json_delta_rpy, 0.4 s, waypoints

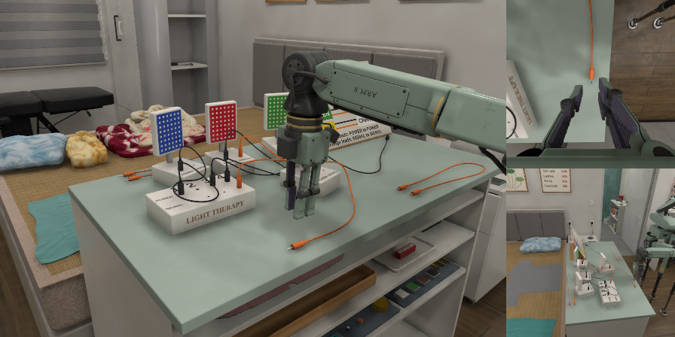R 540 418 937, 0 4 -100, -100 2 0, 27. Base. Camera 51 897 1272, 74 -57 -36, -61 -80 1

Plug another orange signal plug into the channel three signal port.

{"arm": {"position": {"x": -3.7, "y": -19.2, "z": -77.9}, "rotation": {"roll": 0.3, "pitch": -0.1, "yaw": -0.8}}}
